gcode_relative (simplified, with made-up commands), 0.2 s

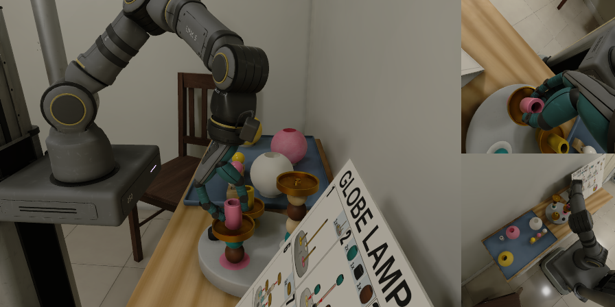R 419 -198 127, 43 -1 -90, -90 0 -43, 25, tips 14 20 104, 19 57 106, 3 57 105. Base. Camera 479 -659 410, -12 92 -38, 99 12 -3

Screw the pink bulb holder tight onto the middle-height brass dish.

G91 G1 X-0.3 Y0.3 Z-0.1 A0.0 B0.0 C-1.2 S10.1
M100 (middle) 0.3 -1.2 -0.6
